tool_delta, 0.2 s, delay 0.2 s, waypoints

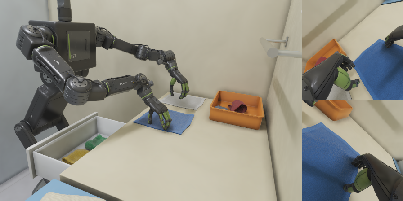R 59 456 941, 0 100 -1, 92 0 -40, 70, tips 16 5 125, 21 90 125, 4 90 126, -12 90 122, -27 90 109. L 160 369 1128, -7 99 -8, -80 -1 60, 40, tips 15 -20 124, 21 -75 125, 4 -74 126, -12 -75 122, -28 -76 109. Base. Camera 1293, 2 34 94, 100 -5 0

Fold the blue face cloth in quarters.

R455500504501499500485t499510500i500492500m500496499r500494500l500496500 L524468507501501494499t500500500i500500500m500500500r500500500l500500500 B500500500
